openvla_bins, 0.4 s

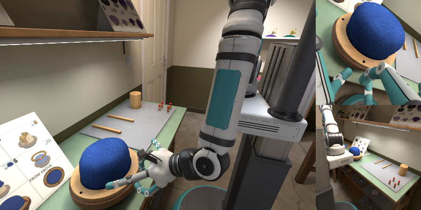R -65 209 513, -74 32 59, 61 -5 79, 158, tips 0 -118 128, -13 5 122, 69 95 130, -26 36 147, -42 -14 147. Base. Camera 1349, 2 -92 -40

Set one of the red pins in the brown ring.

128 128 128 128 128 128 199 128 156 141 139 124 138 119 115 138 133 120 128 141 132 125 128 128 128
